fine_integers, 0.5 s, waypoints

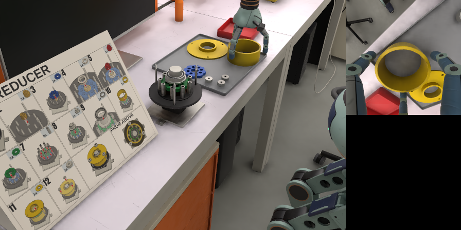R 410 -202 47, 0 0 -100, 94 35 0, 128, tips 0 -73 147, 62 36 147, -62 36 147. Base. Camera -3 918 657, 42 -67 -61, -85 -53 0
40982,-20171,4700,17965,25763,-50,12810,0,-7251,14693,6236,3592,14670,-6214,3573,14672,0,0,0

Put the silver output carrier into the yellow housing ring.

40984,-20166,7564,17974,25764,-51,12854,0,-7320,14693,6309,3639,14657,-6297,3617,14658,-6,0,0
